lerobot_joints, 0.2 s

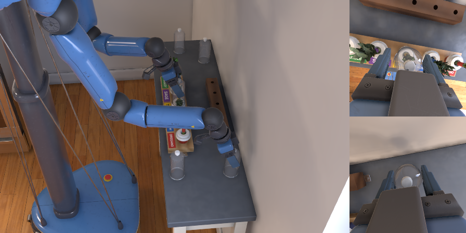R joints 12 16 77 5 -70 -13, 614 -312 936, 41 0 -91, 0 -100 0, 58. L joints -35 -2 110 -14 -88 34, 448 19 994, 41 0 -91, 0 -100 0, 73. Torso joints 834. Base. Camera 309 -1296 2147, 7 71 -71, 100 -9 0
{"right_j1.pos": 12.2, "right_j2.pos": 15.8, "right_j3.pos": 77.4, "right_j4.pos": 5.2, "right_j5.pos": -69.7, "right_j6.pos": -12.9, "right_grip.pos": 62, "left_j1.pos": -35.5, "left_j2.pos": -1.8, "left_j3.pos": 109.8, "left_j4.pos": -13.8, "left_j5.pos": -87.9, "left_j6.pos": 33.6, "left_grip.pos": 77, "t1.pos": 834.4, "forward.pos": 0.0, "left.pos": 0.0, "turn_left.pos": 0.0}

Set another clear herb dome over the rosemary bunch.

{"right_j1.pos": 12.2, "right_j2.pos": 15.8, "right_j3.pos": 77.4, "right_j4.pos": 5.2, "right_j5.pos": -69.7, "right_j6.pos": -12.9, "right_grip.pos": 56, "left_j1.pos": -35.4, "left_j2.pos": -1.8, "left_j3.pos": 109.9, "left_j4.pos": -13.8, "left_j5.pos": -87.9, "left_j6.pos": 33.6, "left_grip.pos": 77, "t1.pos": 834.4, "forward.pos": -0.1, "left.pos": 0.0, "turn_left.pos": 0.0}
